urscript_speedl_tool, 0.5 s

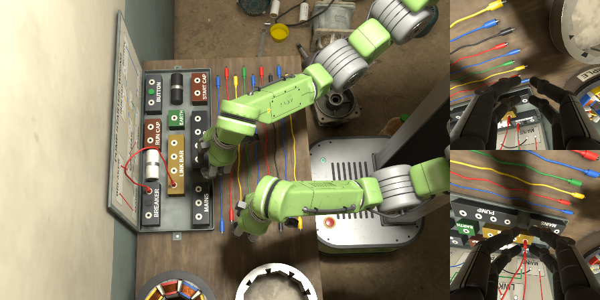R -60 1135 364, -27 96 -7, 29 1 -96, 13, tips 18 -14 147, 18 14 147, -18 14 146, -18 -14 147. L 28 1144 219, -20 98 1, -30 -5 -95, 13, tips 18 15 147, 18 -14 147, -18 -15 147, -18 15 146. Base. Camera 1274, -2 94 33, 100 2 0

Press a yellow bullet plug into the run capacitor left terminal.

speedl(in_tool([0.201, -0.099, -0.044, 0.12, 0.40, -0.55]), a=5) # right
rq_move(228) # right
set_thumb([0.000, 0.000, 0.000]) # right
set_index([0.000, 0.000, 0.000]) # right
set_middle([0.000, 0.000, 0.000]) # right
set_ring([0.000, 0.000, 0.000]) # right
speedl(in_tool([0.070, -0.066, 0.009, 0.05, 0.23, 0.93]), a=5) # left
rq_move(229) # left
set_thumb([0.000, 0.000, 0.000]) # left
set_index([0.000, 0.000, 0.000]) # left
set_middle([0.000, 0.000, 0.000]) # left
set_ring([0.000, 0.000, 0.000]) # left
set_base([0.000, 0.000, 0.000])
